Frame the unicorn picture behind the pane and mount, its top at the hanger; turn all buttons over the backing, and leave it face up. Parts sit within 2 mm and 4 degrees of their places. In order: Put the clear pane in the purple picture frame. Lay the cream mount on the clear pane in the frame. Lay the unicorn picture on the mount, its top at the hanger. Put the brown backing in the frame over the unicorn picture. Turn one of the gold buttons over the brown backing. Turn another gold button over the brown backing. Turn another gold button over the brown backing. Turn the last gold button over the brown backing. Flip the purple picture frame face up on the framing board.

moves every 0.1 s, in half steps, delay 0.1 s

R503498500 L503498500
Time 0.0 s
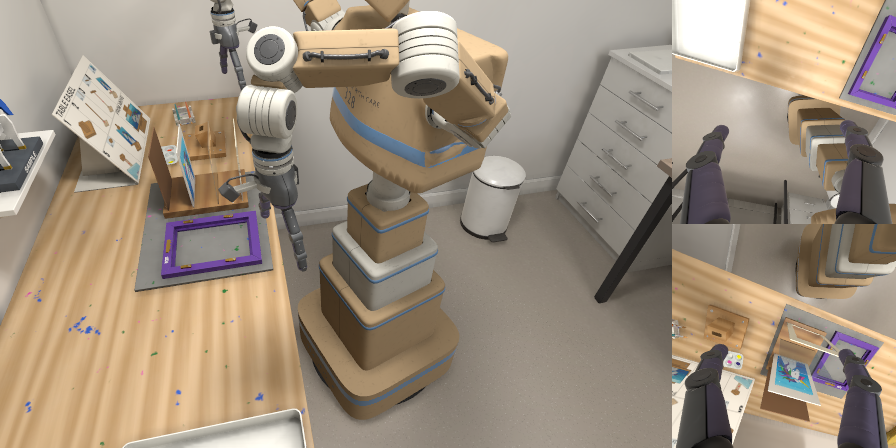C542 R431633544500600500551500414126t500426646i500574647e458555592 L479633386500600500450500586126t500575646i500426647e533560399

B501503504
B503512515
B505525531
B508537546
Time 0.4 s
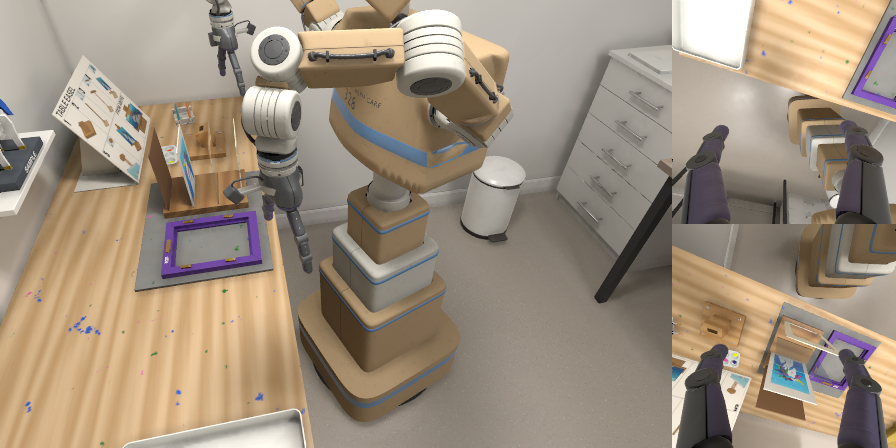C542 R431634539501600499553499415126t500426646i500574647e457555589 L482633383500600499447501585126t500575646i500426647e535560397

B510547558
B511556568
B511560573
B511562576
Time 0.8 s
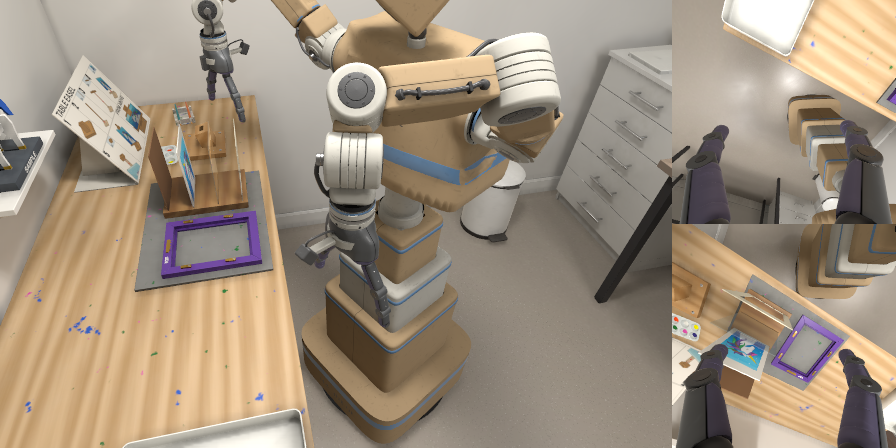C542 R434633499500600500567500426126t500426646i500574647e452555557 L512633354500600500433500575126t500575646i500426647e559560380

B511562576
B511558571
R504496499 B510549560
B508541551
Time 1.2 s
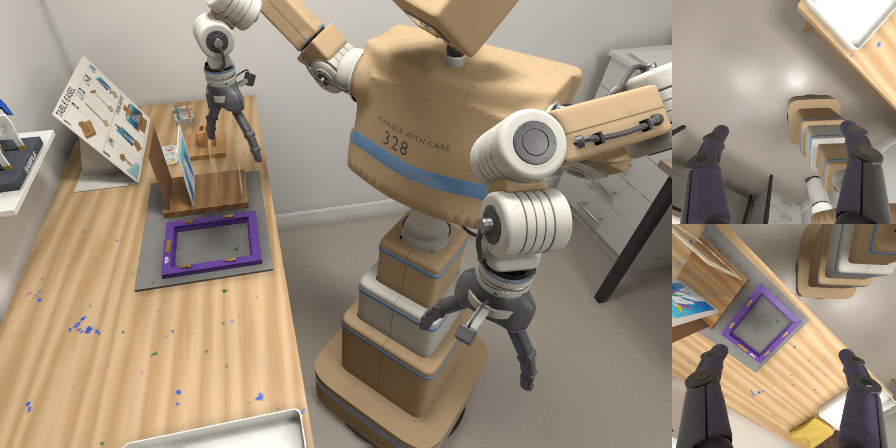C542 R447633454500600501581500441126t500426646i500574647e452555514 L553633328500600500420500559126t500575646i500426647e594560363

B506529537
B503516521
hold
hold
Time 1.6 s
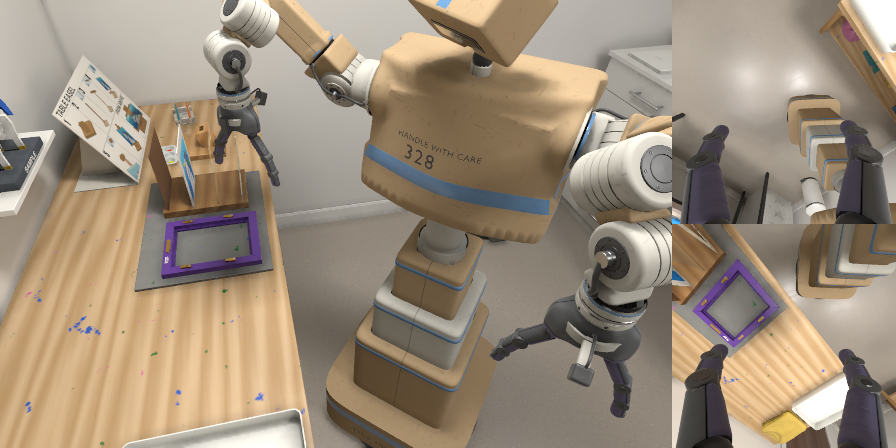C542 R456633435500600501586500449126t500426646i500574647e456555492 L573633320500600500414500552126t500575646i500426647e614560358

hold
hold
hold
hold
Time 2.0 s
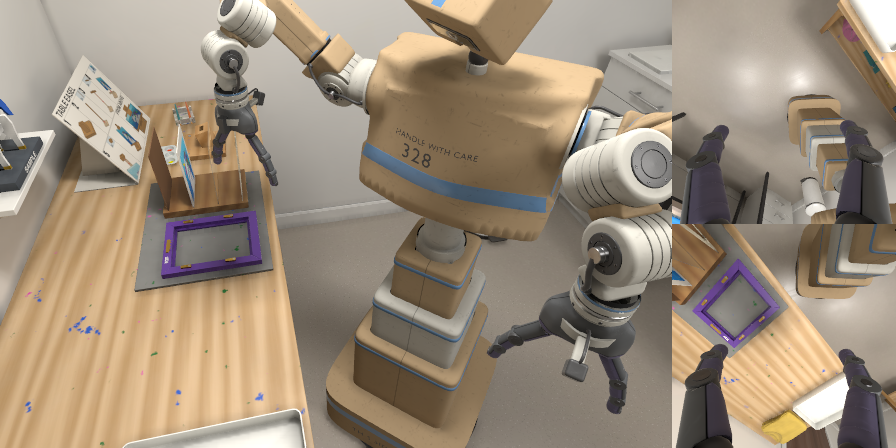C542 R455633436500600500586500449126t500426646i500574647e456555491 L572633321500600500414500552126t500575646i500426647e614560358

hold
hold
R496500515500510500500t500512500i500488500
R487500529500526500500e501502522
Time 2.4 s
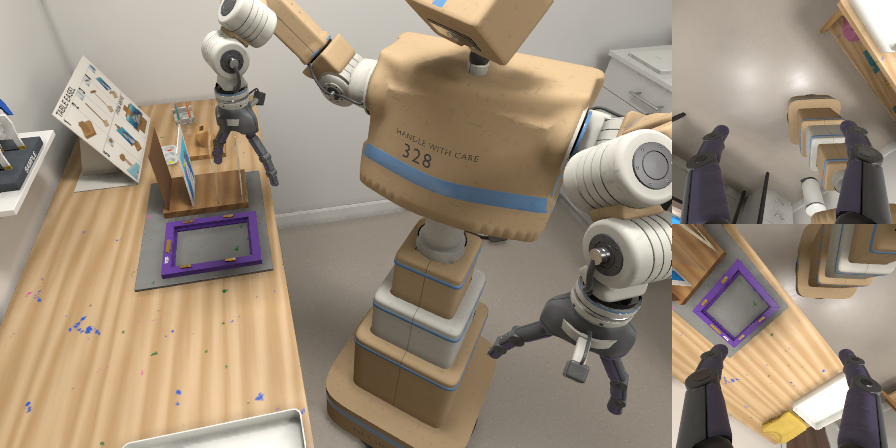C542 R455633436500600500585500448126t500426646i500573647e456555492 L572633321500600500414500552126t500575646i500426647e614560358

R473504557500548500500t500511500i500489500e511498549
R462506583500568500500t500507499i500490499e518500569
R451508603501586502500t500506500i500489500e526502580
R446510612501596502500t500506500i500489500e534502580
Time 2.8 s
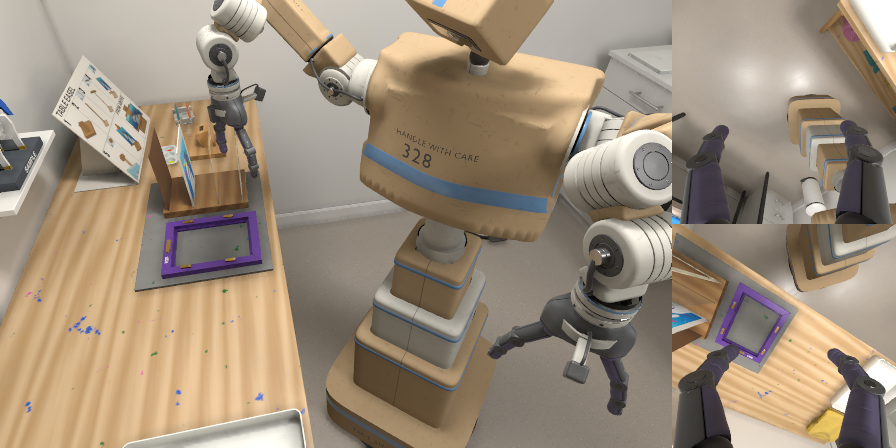C542 R449635449501600500560499420101t500440646i500558647e458556502 L572633321500600500414500552126t500575646i500426647e614560358

R442510620501604502500t500506500i500488500e540504578
R441510623501604502500t500507500i500489500e537508567
R440510621501604502500t500507500i500489500e539502553
R442508620502602503500t500508500i500488500e532502541
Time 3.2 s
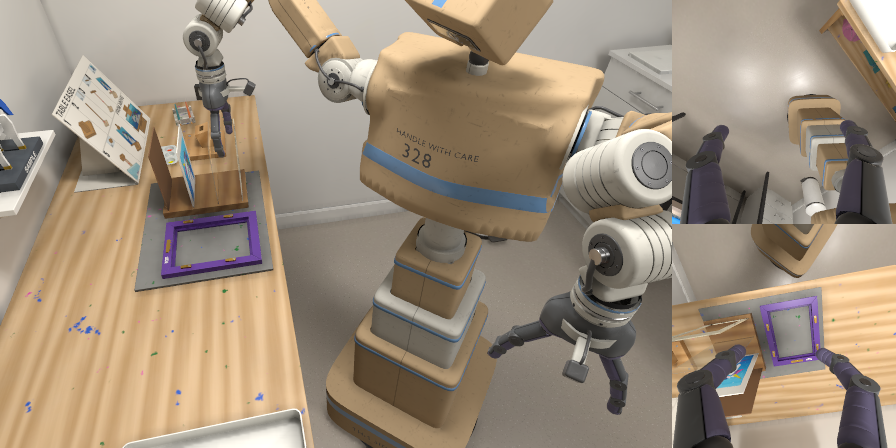C542 R436638474501600499491499400080t500448646i500545647e465558519 L572633321500600500414500552126t500575646i500426647e614560358

R442508620502602503500t500508500i500488500e522510536
R442510620502604503500t500508500i500488500e516508525
R442510620501604504500t500508500i500488500e511504515
R446508612501596504500t500509500i500487500e502508509
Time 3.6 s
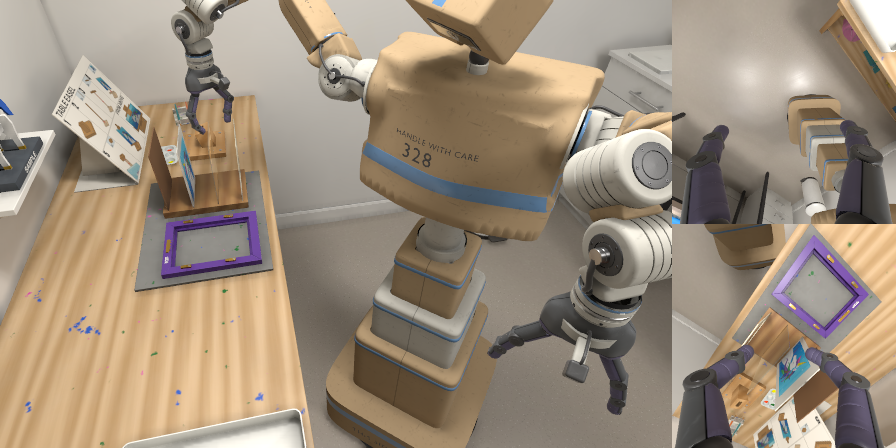C542 R424641498500600498427499432057t500458646i500531647e470560527 L572633321500600500414500552126t500575646i500426647e614560358

R454504593502578503500t500512500i500487500
R468502568502558503500t500512500i500494500
R481498541502534503500t500512500i500494500
R494496519501514502500t500513500
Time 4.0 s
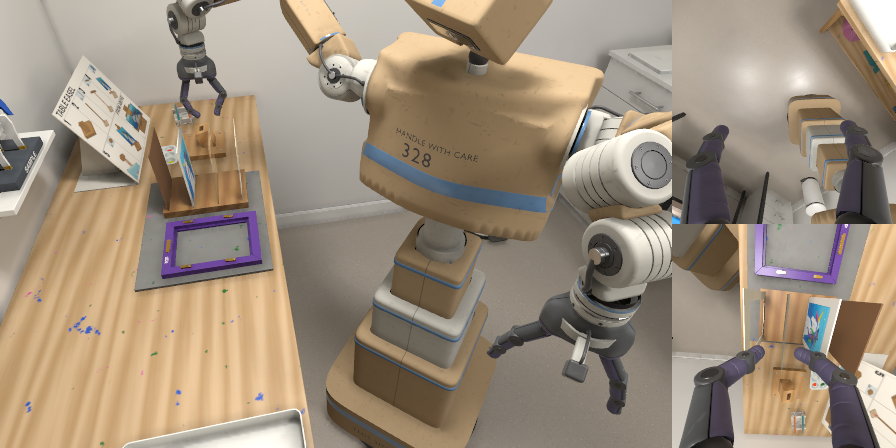C542 R415643515498600499403497476032t500471646i500519647e470562529 L572633321500600500414500552126t500575646i500426647e614560358

R500496507501504502500t500503499i500494498
Rt500510496i500483493
Rt500504499i500495498
Rt500511497i500489496
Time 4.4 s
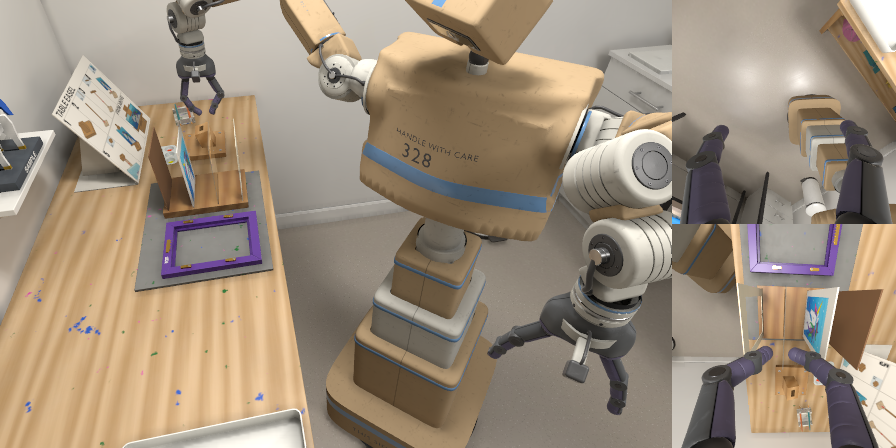C542 R415642516497600499402497480011t500481644i500509644e470563530 L572633321500600500414500552126t500575646i500426647e614560358

Rt500513496i500486494
Rt500499502i500509503
hold
R506494501
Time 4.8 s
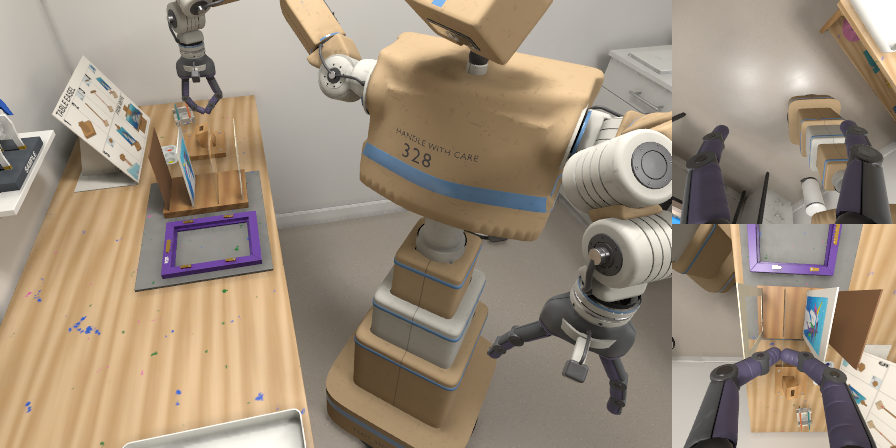C542 R415642516497600499402497479002t500488644i500506643e470563530 L572633321500600500414500552126t500575646i500426647e614560358

Rt500497501
hold
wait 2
R503500500 L503502500
R503512500e492528506 L503514500e496518498
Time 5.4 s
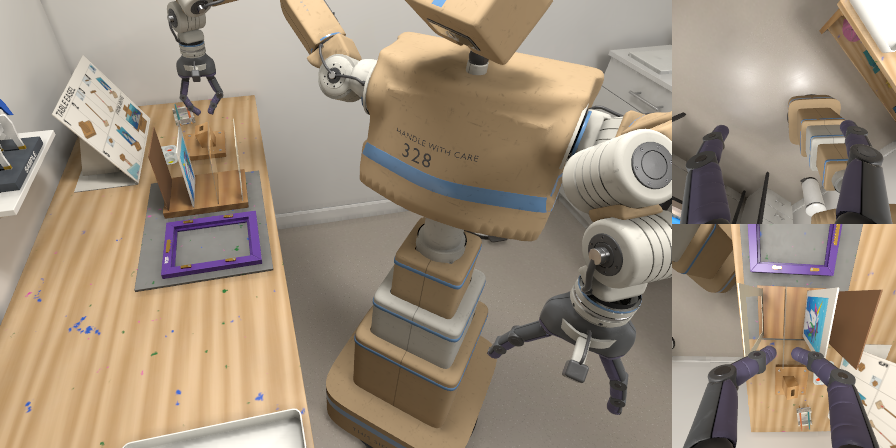C542 R415642516497600499402497479017t500483646i500516646e470562530 L572633321500600500414500552126t500575646i500426647e614560358

R504528499e490554510 L504532502e496534498
R503540500e489568508 L504544502e496546498
R503542500e489566505 L504542502e496548498
R504532502e491554504 L503530500e496538498
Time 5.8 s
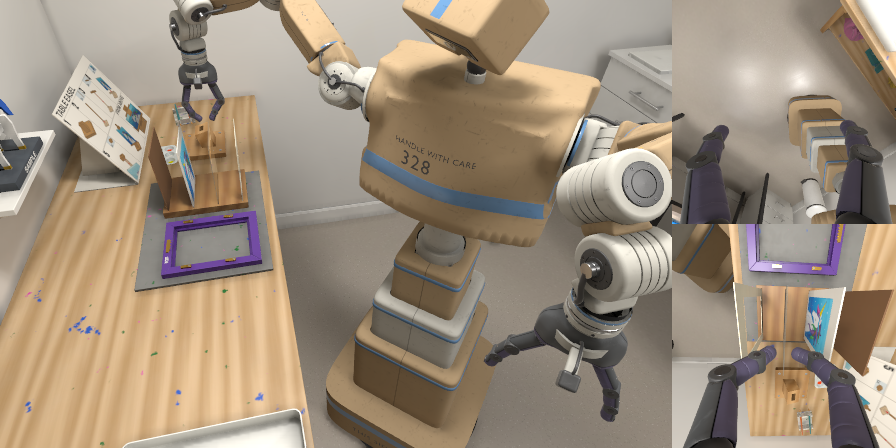C542 R415648516497600499402497479017t500483646i500516646e469572532 L572639321500600500414500552126t500575646i500426647e614566357

R506516501e492532503 L504516502e496522498
hold
hold
hold
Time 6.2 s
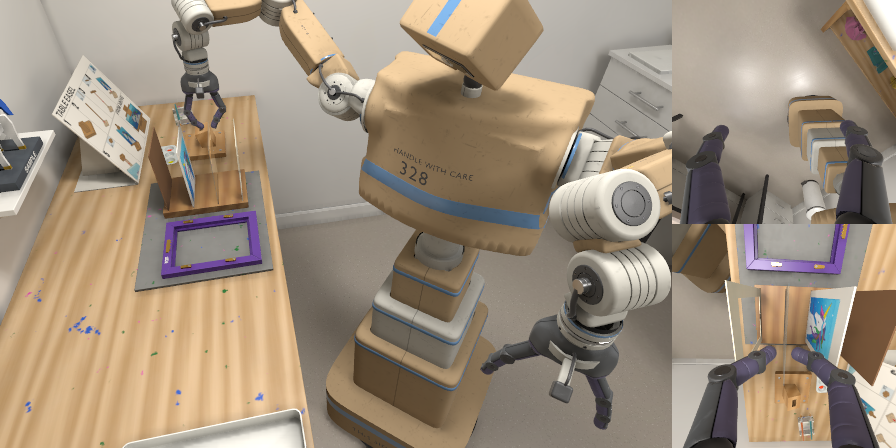C542 R415652516497600499402497479017t500483646i500516646e468579533 L572644321500600500414500552126t500575646i500426647e614571357

hold
R500506500
R500516500e496504498
R499532498e496504498
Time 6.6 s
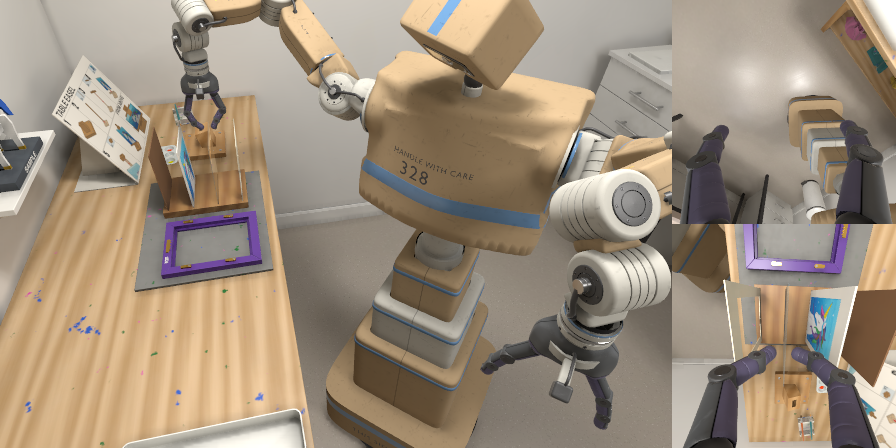C542 R415654516497600499402497479017t500483646i500516646e468579533 L572644321500600500414500552126t500575646i500426647e614571357

R500540497e493504498
R500536497t500505498i500493498e493504498
R502526499t500505500i500496500e494502499
hold
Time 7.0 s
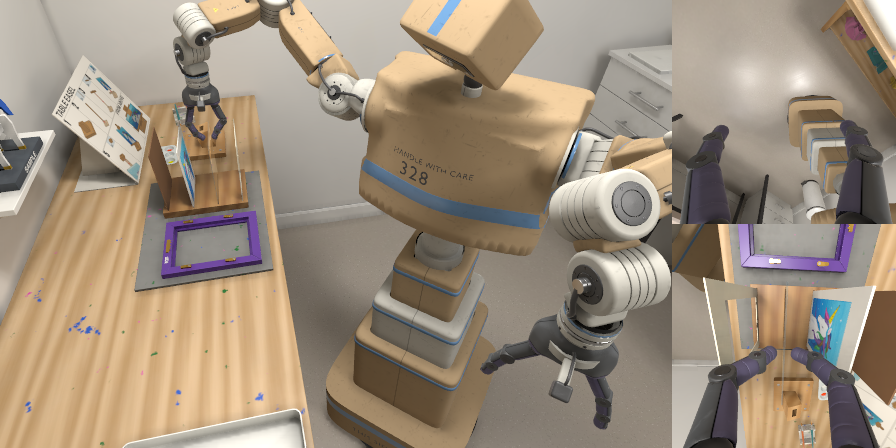C542 R414662516497600499402497479012t500485645i500514646e467580533 L572644321500600500414500552126t500575646i500426647e614571357

R503502500t500503501i500498501
Rt500504501i500497501
Rt500505500i500496500
Rt500505500i500495500
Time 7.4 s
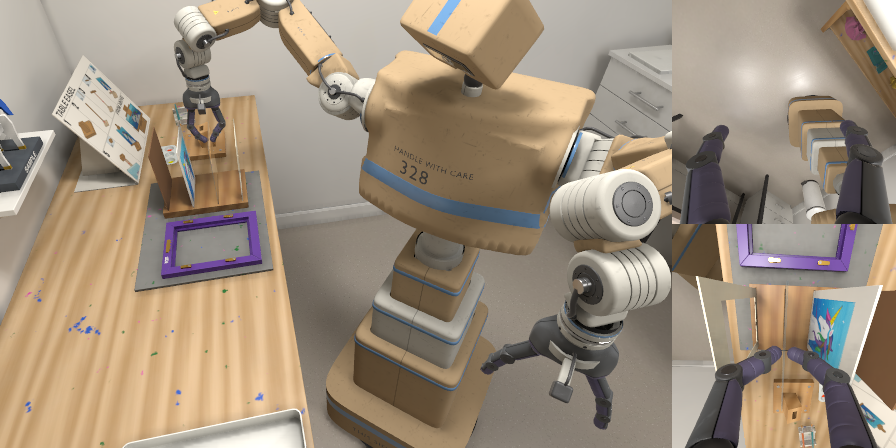C542 R414663516497600499402497479004t500490646i500511647e467580533 L572644321500600500414500552126t500575646i500426647e614571357

R503494500t500505500i500495500
R506486501t500501500i500499500
R506476501t500510495i500486493e505480486
R504464502t500519489i500473483e509468478
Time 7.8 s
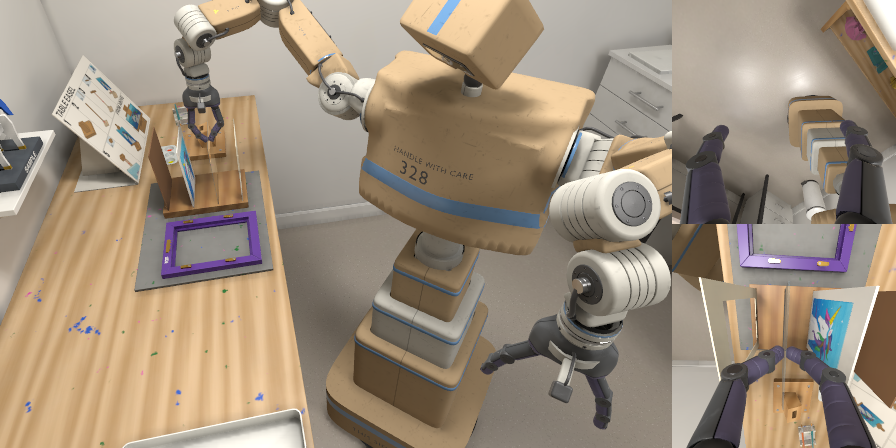C542 R414662515497600499402497479000t500493647i500509647e467579533 L572644321500600500414500552126t500575646i500426647e614571357

R505456494500498500500t500524484i500465476e508468477
R511462465500482500500t500523485
R519472431500464497500t500523486
R525486399502446496500
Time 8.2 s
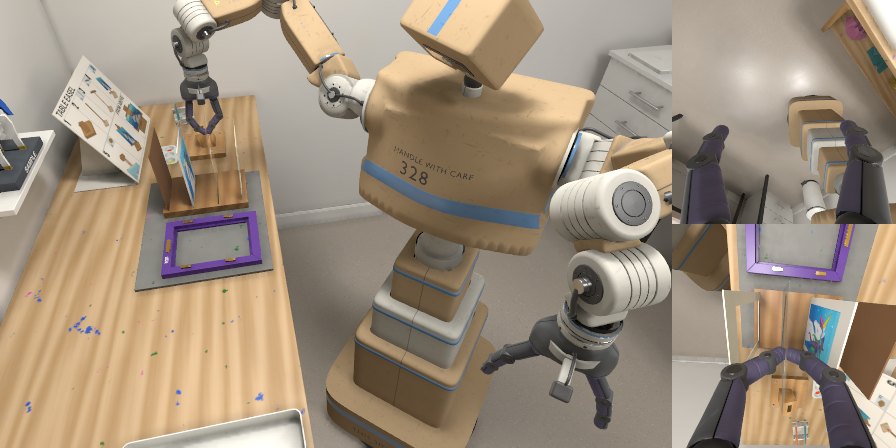C542 R415654511497600499404497471000t500495645i500507646e469573529 L572644321500600500414500552126t500575646i500426647e614571357

R530494382502432496500
R535498385500414497500
R538498403499398498500
R538498417499386498500
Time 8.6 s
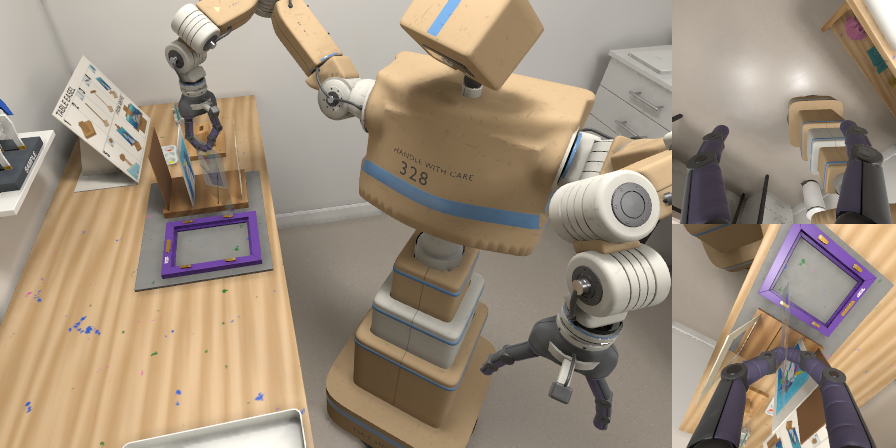C542 R421654488500600501432500427000t500495645i500507646e465570521 L572644321500600500414500552126t500575646i500426647e614571357

R537498428499386498500
R534498438497388500500
R533500446497388500500e489496478
R528502457499388498500e482508486
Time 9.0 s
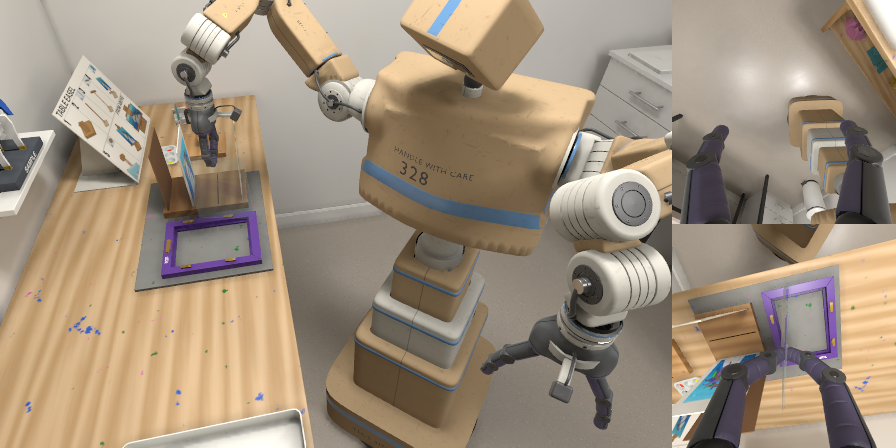C542 R428654473500600500506500400000t500495645i500507646e464567515 L572644321500600500414500552126t500575646i500426647e614571357

R527504465499388498500e479512488
R525504469500390500500
R523502471498396501500
R521502475498412501500
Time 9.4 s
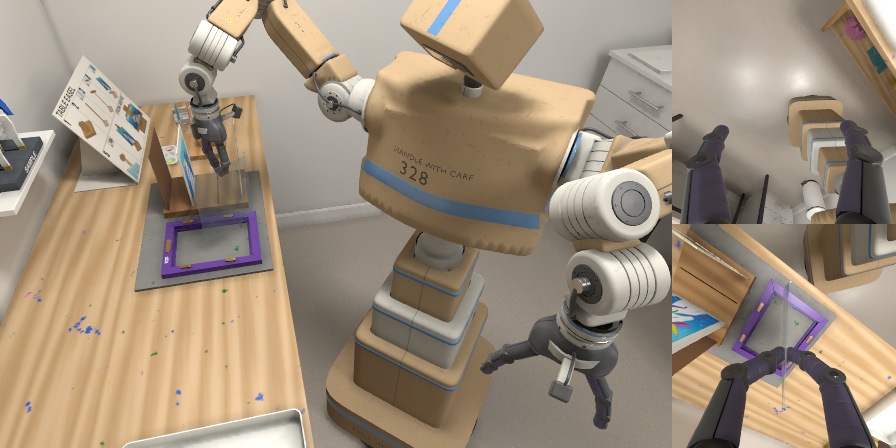C542 R433656466500600501576500435000t500495645i500507646e461568512 L572644321500600500414500552126t500575646i500426647e614571357

R517500483499434498500
R510498493500462500500
R505496496500482500500
hold
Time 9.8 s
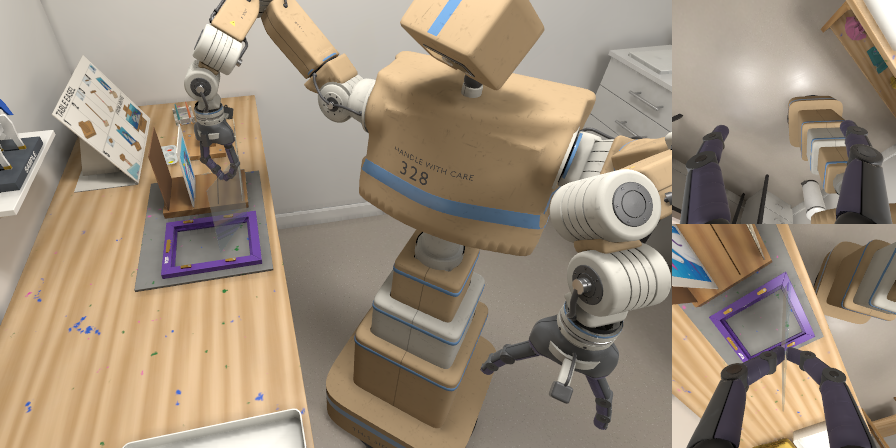C542 R435656462500600500595500470000t500495645i500507646e461567509 L572644321500600500414500552126t500575646i500426647e614571357

hold
hold
R504508502498500501500
R504520502498496501500
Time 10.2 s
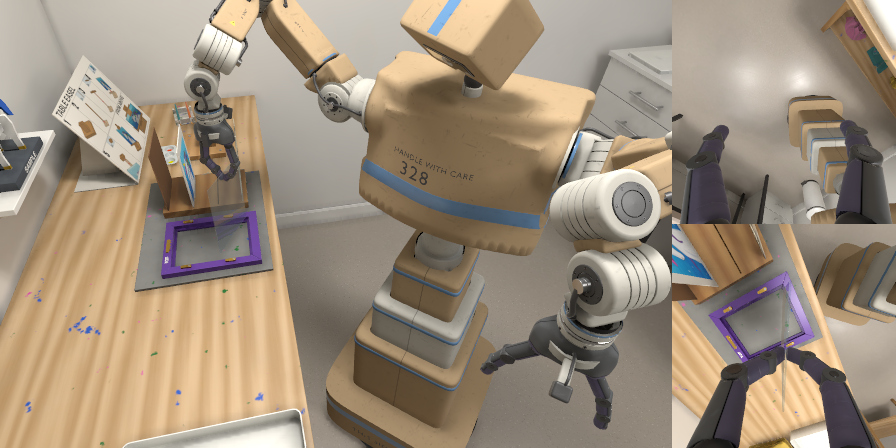C542 R435656462500600500596500471000t500495645i500507646e461566509 L572644321500600500414500552126t500575646i500426647e614571357

R506526505500486500500
R510522507500478500500
R519512509500466497500
R526502508500460497500
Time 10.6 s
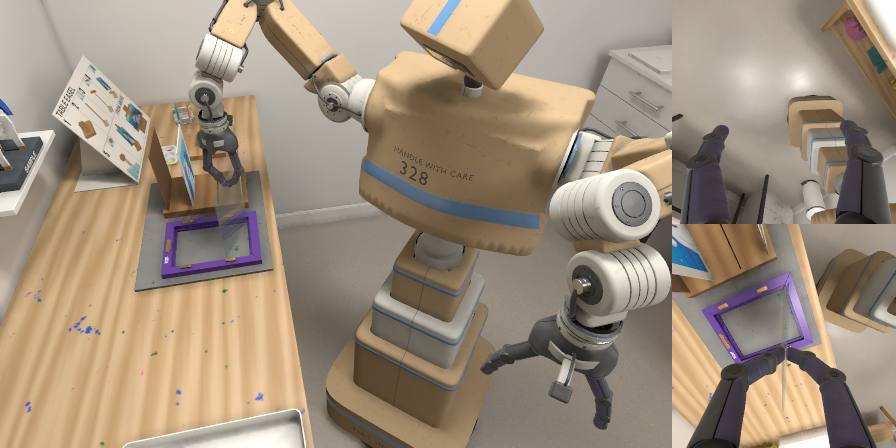C542 R436662463500600500598500482000t500495645i500507646e459569510 L572644321500600500414500552126t500575646i500426647e614571357

R533496511500454497500
R534496512499456496500
R531496512499462496500
R524498509499470496500t500517491i500473484
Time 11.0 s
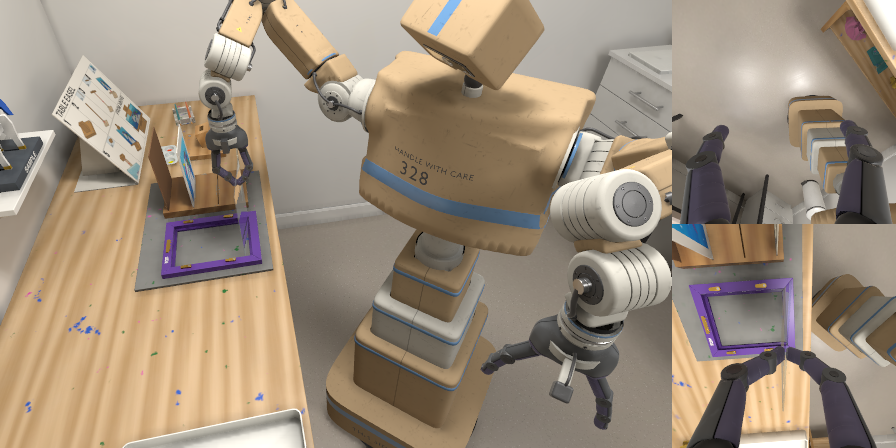C542 R442662465503600500599497514000t500495645i500507646e460569512 L572644321500600500414500552126t500575646i500426647e614571357

R505498504501484492500t500506497i500490496
R485500496505494486500t500499500i500501500
R467502492506500481500t500497500i500503500
R456504488505500476500t500500499i500500499
